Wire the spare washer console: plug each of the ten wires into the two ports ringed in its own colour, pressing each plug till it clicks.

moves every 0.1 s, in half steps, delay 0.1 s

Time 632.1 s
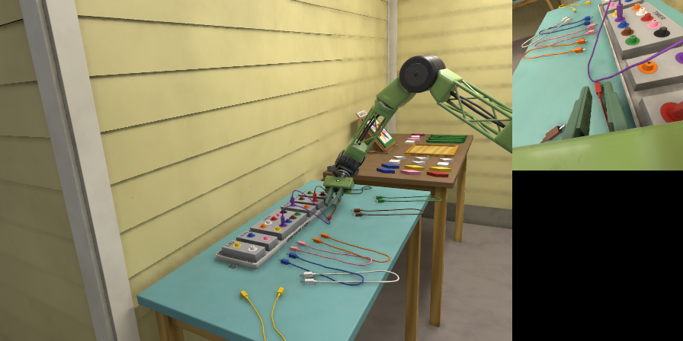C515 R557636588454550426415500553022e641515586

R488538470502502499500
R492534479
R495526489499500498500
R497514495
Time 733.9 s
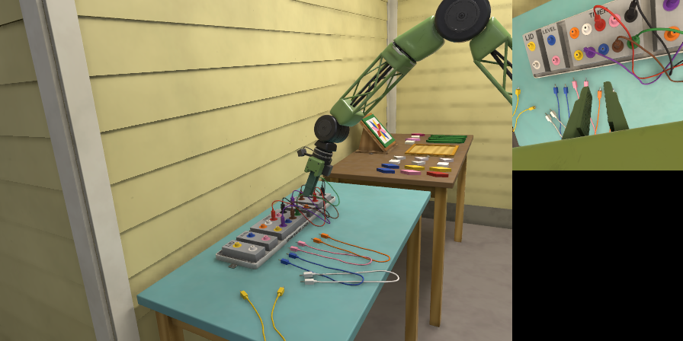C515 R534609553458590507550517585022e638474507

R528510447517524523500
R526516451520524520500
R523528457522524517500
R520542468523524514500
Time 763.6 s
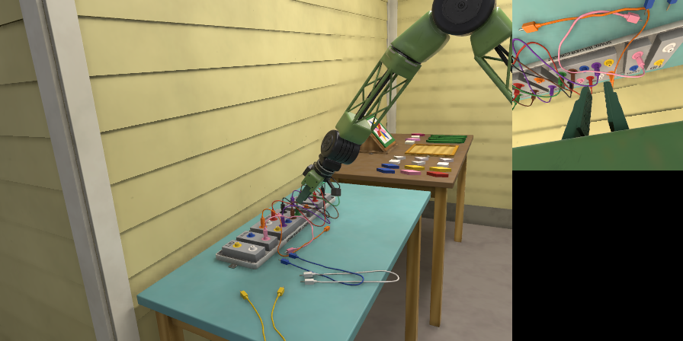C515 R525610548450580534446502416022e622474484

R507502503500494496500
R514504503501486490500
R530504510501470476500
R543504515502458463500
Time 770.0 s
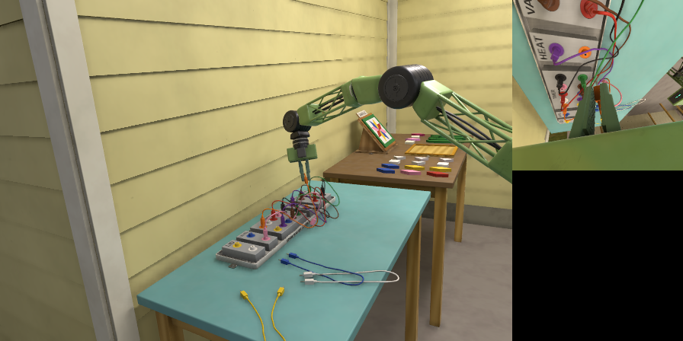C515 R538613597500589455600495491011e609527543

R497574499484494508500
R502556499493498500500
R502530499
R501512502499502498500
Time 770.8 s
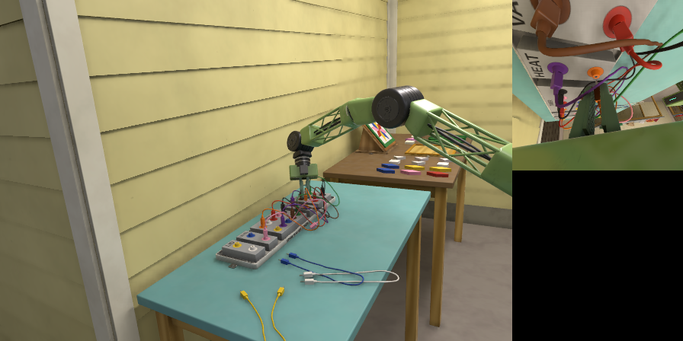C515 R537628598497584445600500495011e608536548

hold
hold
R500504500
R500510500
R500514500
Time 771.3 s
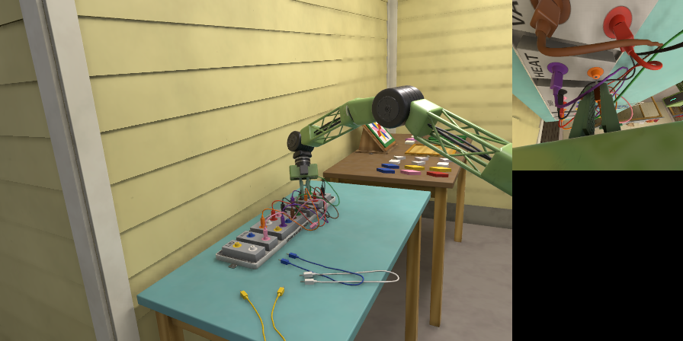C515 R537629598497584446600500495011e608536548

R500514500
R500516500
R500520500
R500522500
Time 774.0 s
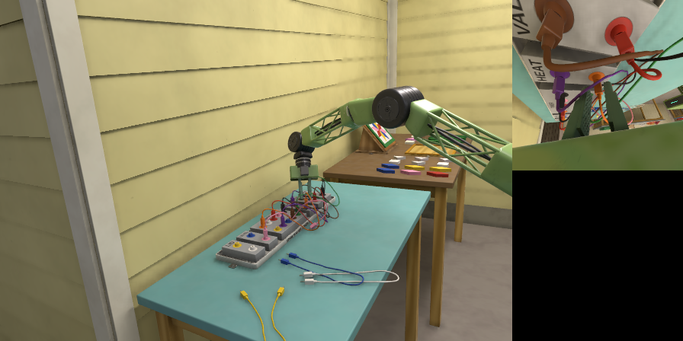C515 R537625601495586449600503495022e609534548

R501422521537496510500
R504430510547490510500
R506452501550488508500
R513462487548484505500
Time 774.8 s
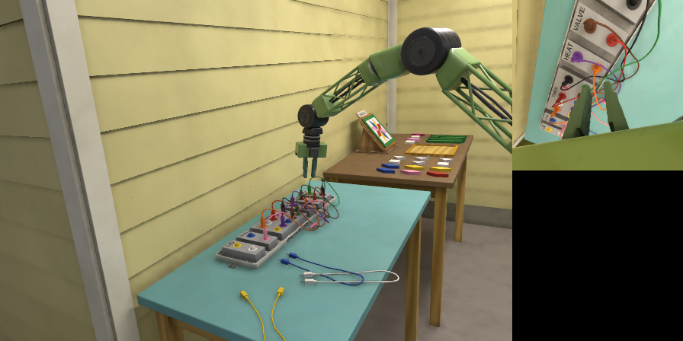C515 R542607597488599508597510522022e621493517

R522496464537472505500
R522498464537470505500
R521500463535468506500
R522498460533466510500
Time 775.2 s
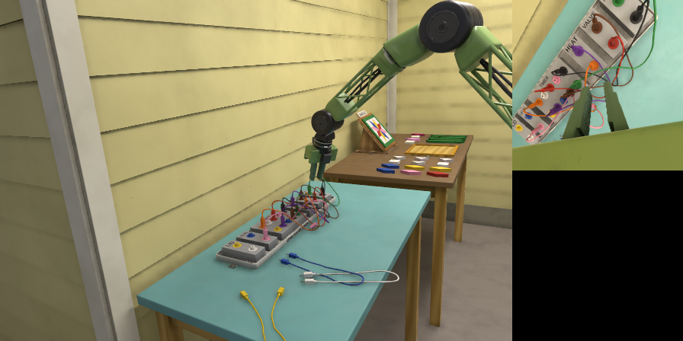C515 R547606589479593531589505546022e628480504

R523498457531464511500
R523498457530462514500
R519500459526464514500
R518500465520472513500
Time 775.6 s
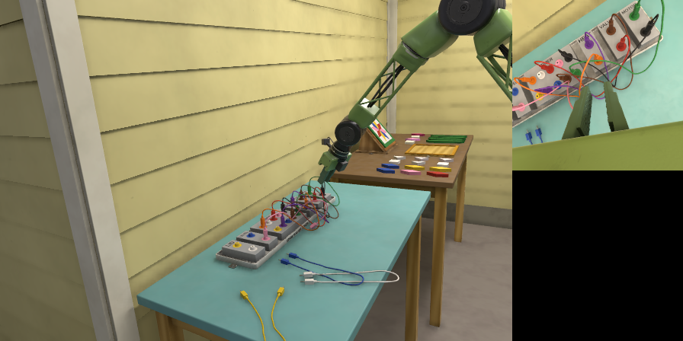C515 R551606580460582542572500569022e635472497

R514500470516476511500
R513502468514474510500
R514508463514470515500
R515516460515466519500
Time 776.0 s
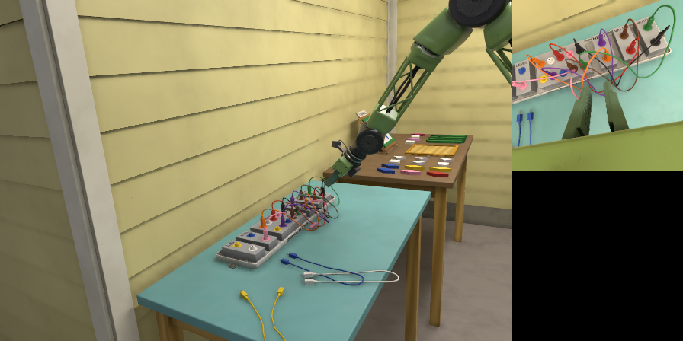C515 R555606573444572541557497582022e640470496

R511526462514466522500
R506534468511466524500
R499540477507466526500
R493544485504468526500
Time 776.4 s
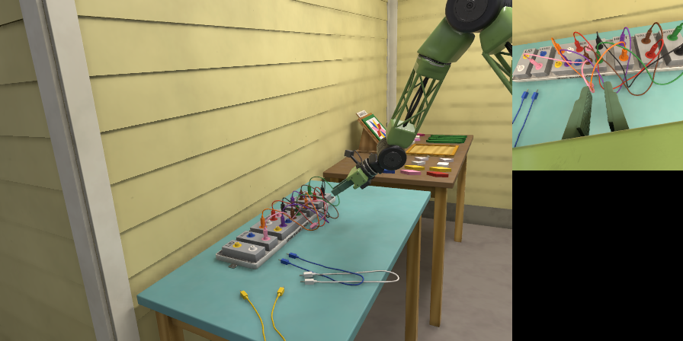C515 R556613565423557530535497594022e639475505

R490548492503472524500
R491546496501478521500
R490544499499486513500
R490538499497492507500
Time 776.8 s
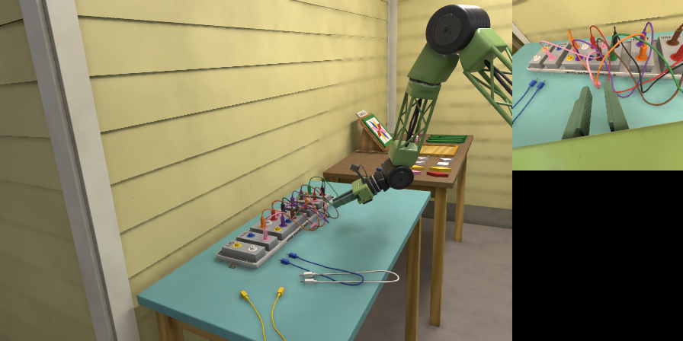C515 R554623564412545517519499598022e635487520

R496524500
hold
hold
hold
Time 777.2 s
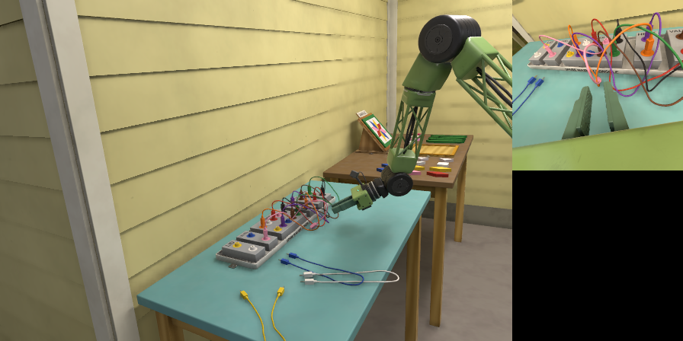C515 R553626564411544516518500598022e633489523

hold
R497502499
R488508503500504500500
R475516506500506500500
R468520506500504500500
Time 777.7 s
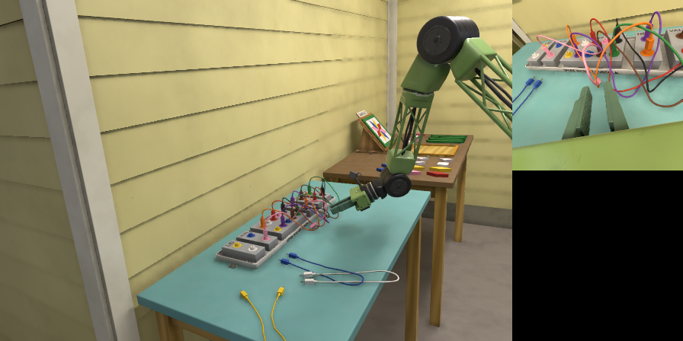C515 R551628565412544518520500598022e630491523

R468520506
R472516504
R479512504
R489508502
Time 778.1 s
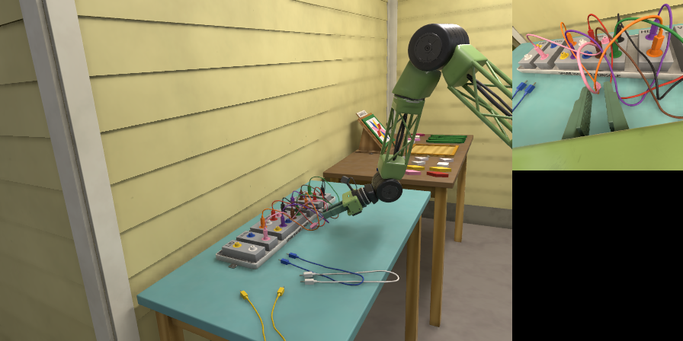C515 R545631566412544518520500598022e625495524

hold
R499500498
R499498498500500500478
R500500500
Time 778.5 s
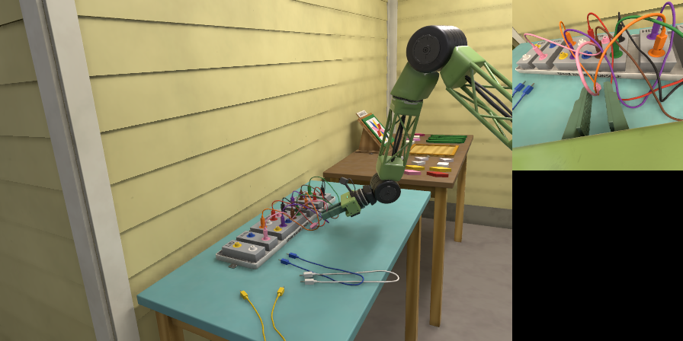C515 R544632566412544518521500598018e625495524

hold
hold
hold
hold
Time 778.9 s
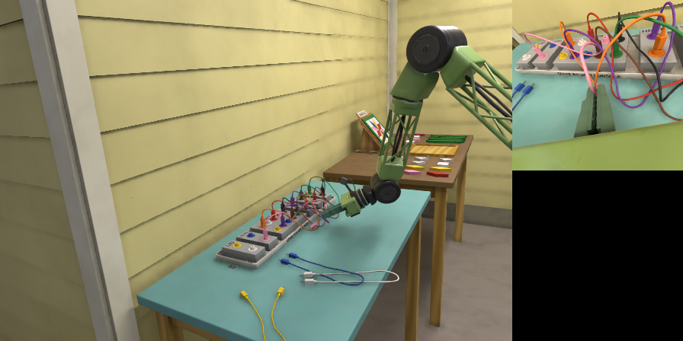C515 R544632566412544518521500598002e625495524

hold
hold
R507494503
R518490505
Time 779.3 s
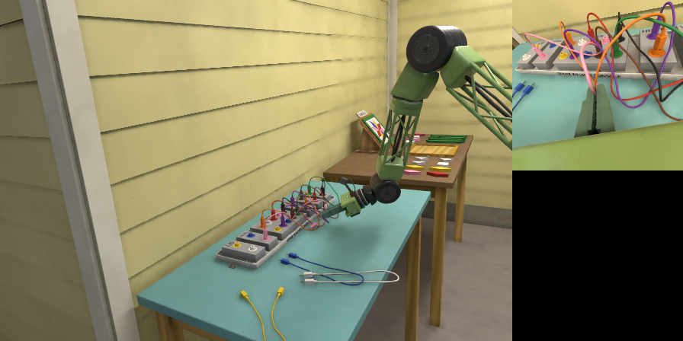C515 R545631566412544518521500598002e626495524

R528484503
R534480497
R541476483
R543480470
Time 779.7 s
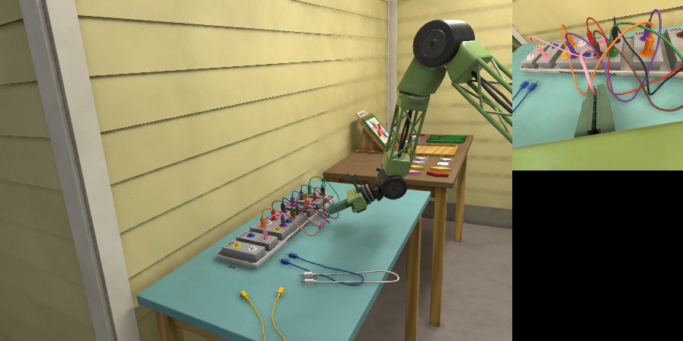C515 R552627565412544518521500598002e631490523

R520486454499496498500
R494490442497492499500
R482494438486482504500
R481496441471472511500
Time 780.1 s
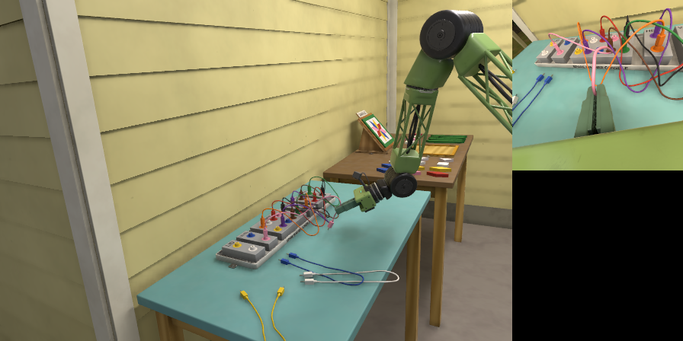C515 R553625553411544511514505599002e632487519

R486498452463464512500
R489500460460460509500
R494500464462458503500
R494502464463456498500
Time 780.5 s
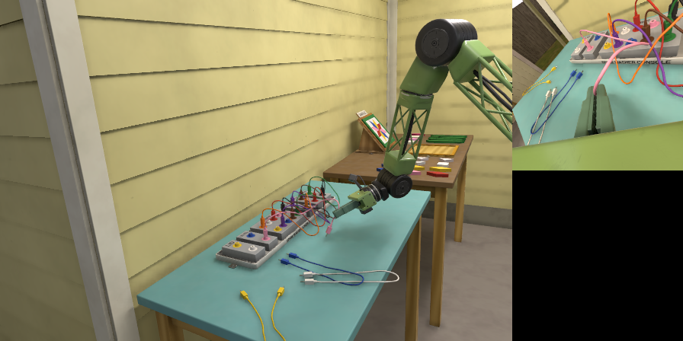C515 R550624544410536474486532594002e631493527

R494506464466452491500
R495510465470448486500
R494516468474448478500
R495520470480448472500
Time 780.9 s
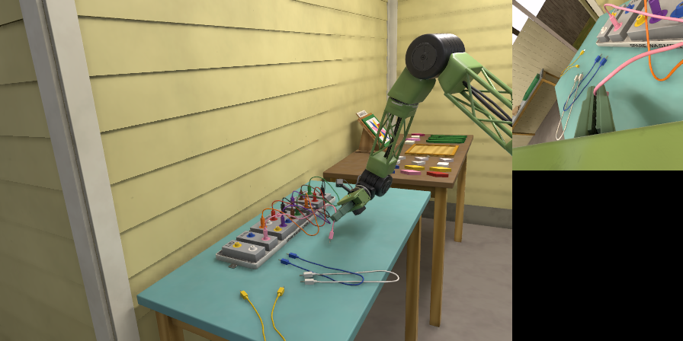C515 R549626536431534436459555573002e625503533

R498522475487450468500
R501526483492454465500
R502528489496462467500
R504528495499470472500
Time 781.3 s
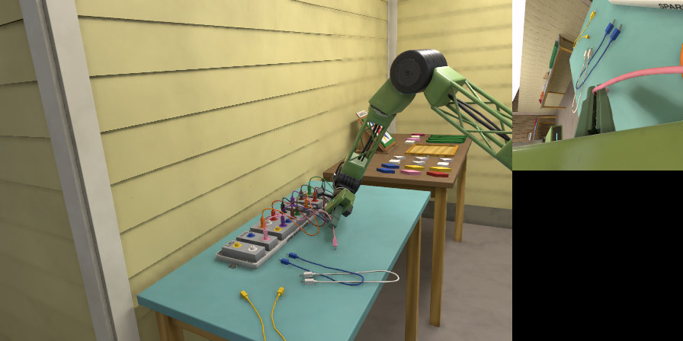C515 R549632532466541415454571553002e614512534

R505528497499480479500
R503528501499490487500
R503518501500496493500
hold
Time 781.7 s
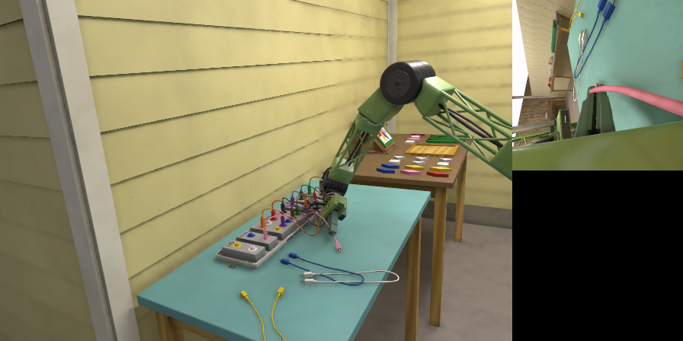C515 R550637532480544412457576548002e609518535

R499500498
hold
hold
hold
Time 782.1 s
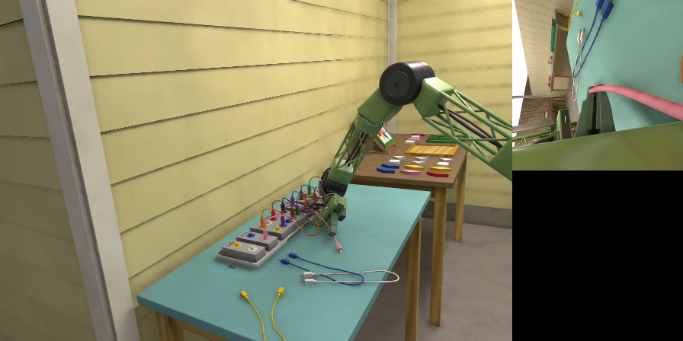C515 R549637531480544413457576548002e609518535

R500500500500500500510
hold
hold
hold
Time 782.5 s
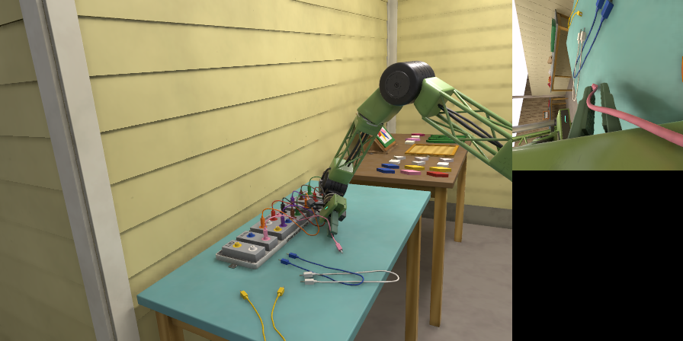C515 R549637532480544413457576548012e609518535

R506500506
R515498516
R524498527
R530498533
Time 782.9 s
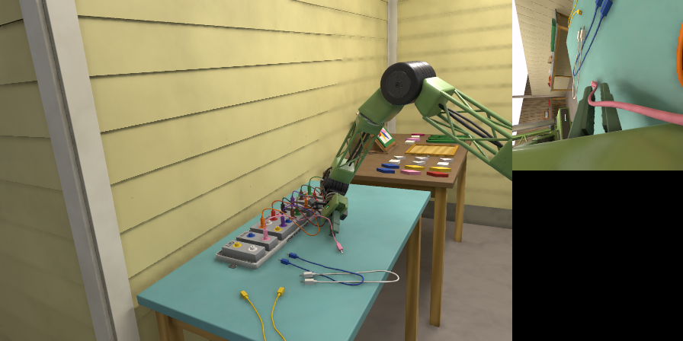C515 R552637535480544413457576548012e611518537

R530488528502496506510
R519474514508488516500
R509468499514478529500
R503472493517464541500
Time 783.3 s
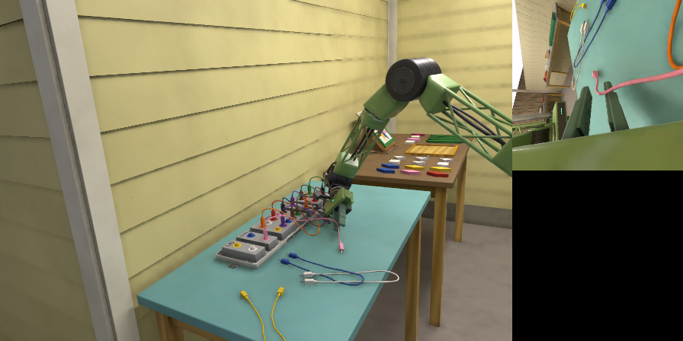C515 R557632538482547413444567548022e615514536

R500482488517454549500
R493492481515450550500
R490500480512448549500
R490504480511448550500
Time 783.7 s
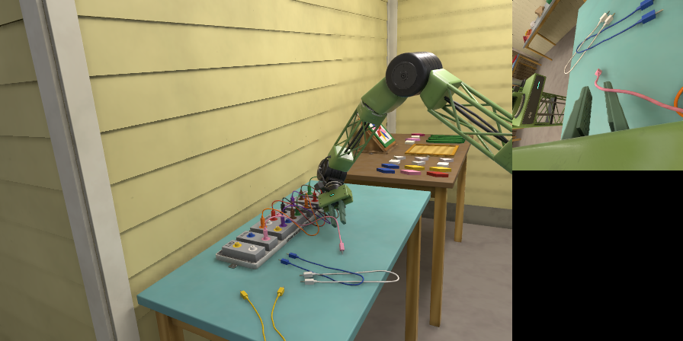C515 R556630535495553415410535527022e612511531

R491508482507450545500
R493508485504454540500
R489510486503464531500
R485512481501474521500
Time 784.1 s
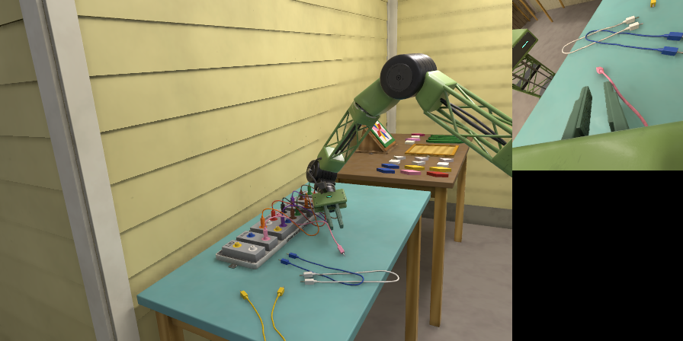C515 R554632531507557418400505495022e606512527

R487510482499484510500
R492506491
hold
hold
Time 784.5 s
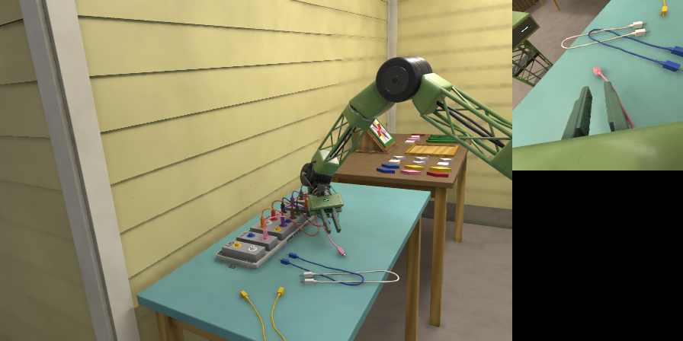C515 R552633529510557418401500488022e603514525

hold
hold
R502502477510496494500
R505506452520490487500
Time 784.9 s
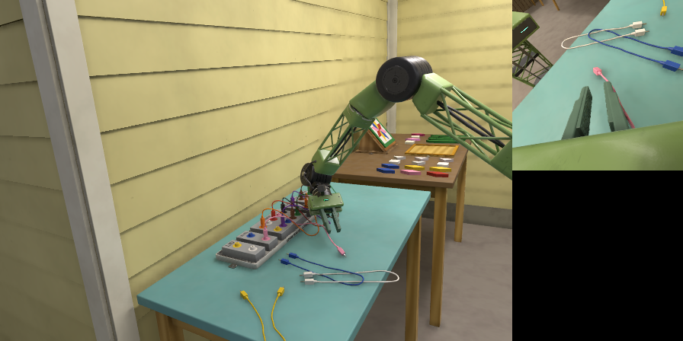C515 R552634528512559420401503487022e603512524

R505508433528486485500
R507514436531486482500
R509522447527488483500
R510536463519490485500
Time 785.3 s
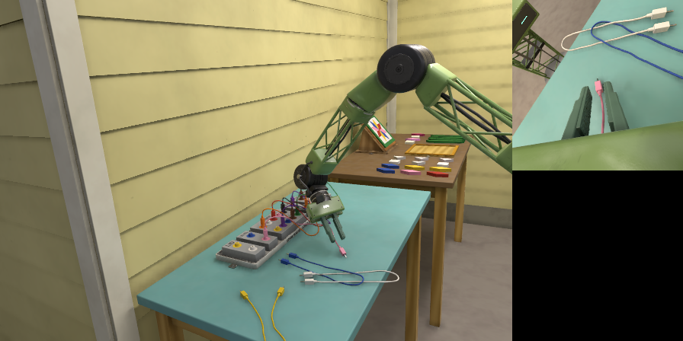C515 R554636514528571436404519479022e598505509

R506538484509494492500
R506528498502498496500
R503518505
R501508502499500498500
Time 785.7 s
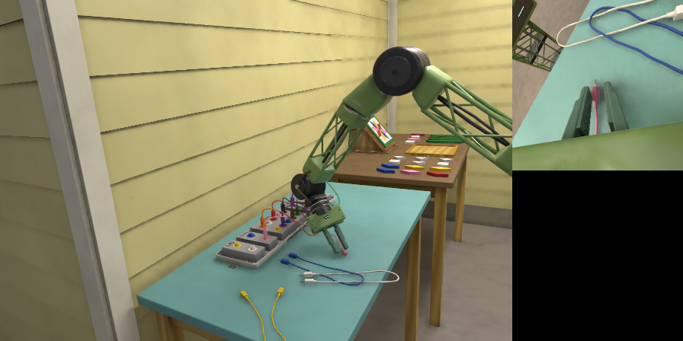C515 R555642512532572439405524478022e595508508

R501508502
hold
hold
hold
R500494500
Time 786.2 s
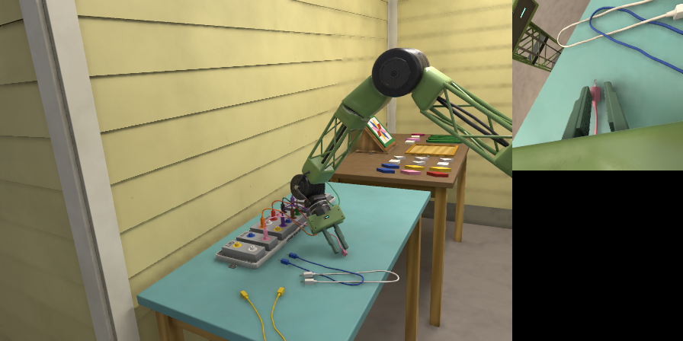C515 R555642512533572439406524478022e594508508

R500482500499502503500
R499472503486510509500
R499474506475518516500
R499486513467524519500
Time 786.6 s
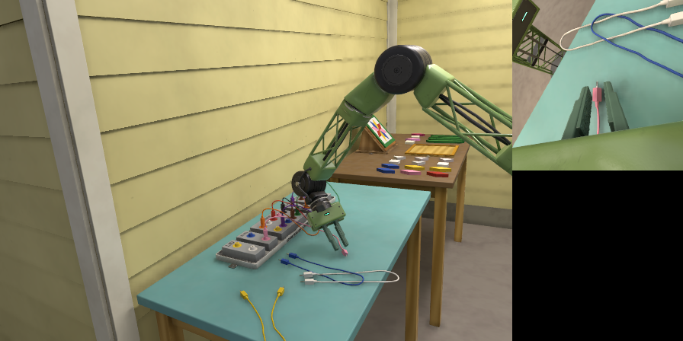C515 R555638512527569433404519481022e599507511

R498492515465526520500
R498500520469522518500
R501498516476518515500
R501500509486510509500
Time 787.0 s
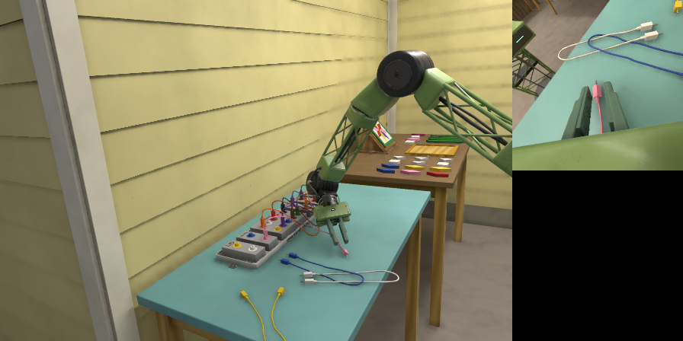C515 R555637516505553416400502495022e604511523

R501500502
hold
hold
hold
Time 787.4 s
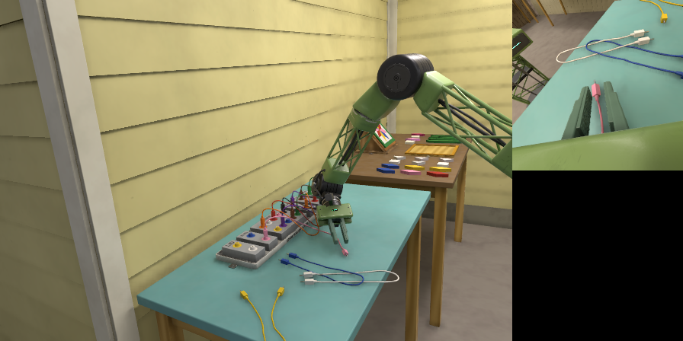C515 R555636516501550414400500498022e604512524

hold
R508512483496504500504
R514524470491506501500
R510528475493504500500
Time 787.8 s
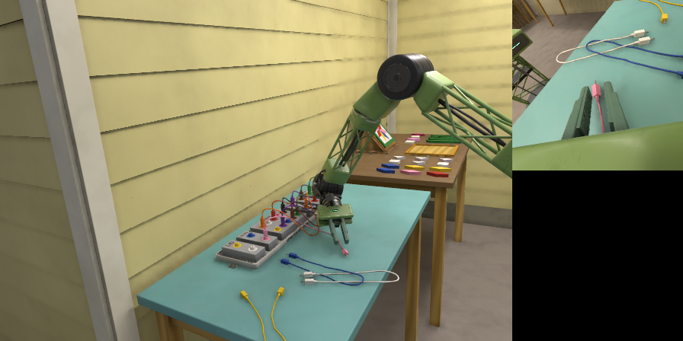C515 R556638514500548412400500500026e603513525

R503526486
R500516493499500498500
hold
hold
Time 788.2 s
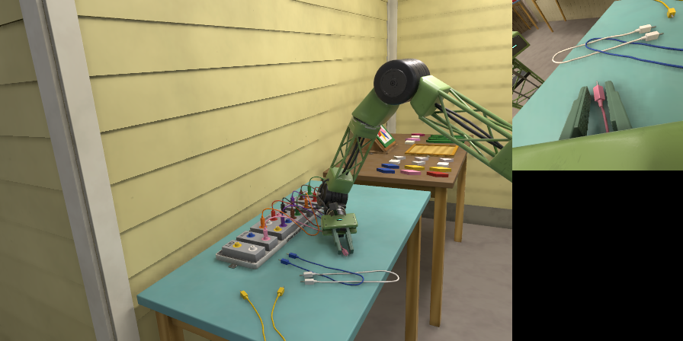C515 R556643511499546411400500501026e602516526

R500500500500500500474
hold
hold
hold
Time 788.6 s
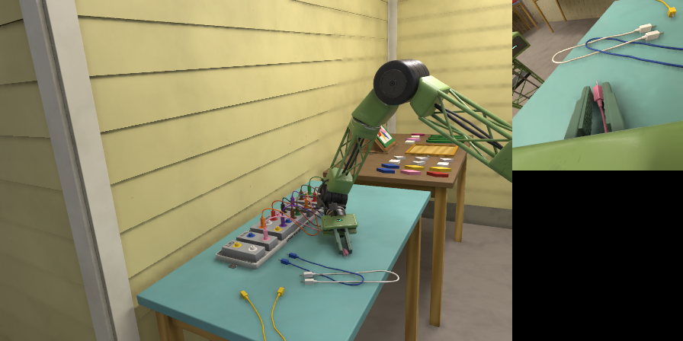C515 R556643511499546411400500501016e602516526

hold
hold
hold
hold
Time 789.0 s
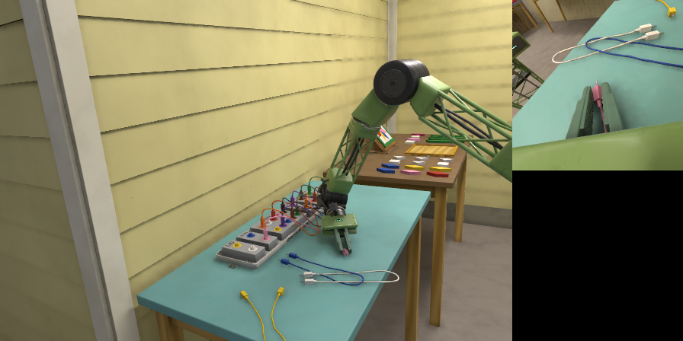C515 R556643511499546411400500501015e602516526

R500472500503504505500
R498444501510510508500
R498432501518524510500
R492438503524540511500
